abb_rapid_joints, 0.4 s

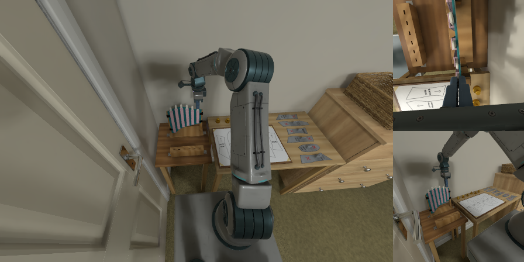R joints 6 41 23 83 -17 59 -69, 638 86 220, 0 0 -100, 100 0 0, 2. Torso joints 518. Camera 0 144 784, 63 -5 -78, -8 -100 0
MoveAbsJ [5.9,41.0,22.5,83.3,-17.3,59.1,-69.2], vmax, fine, tool0;
g_MoveTo 1.8;
Set_torso [518.2];

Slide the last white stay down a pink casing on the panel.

MoveAbsJ [5.7,41.6,22.3,83.7,-17.6,58.1,-69.0], vmax, fine, tool0;
g_MoveTo 21.8;
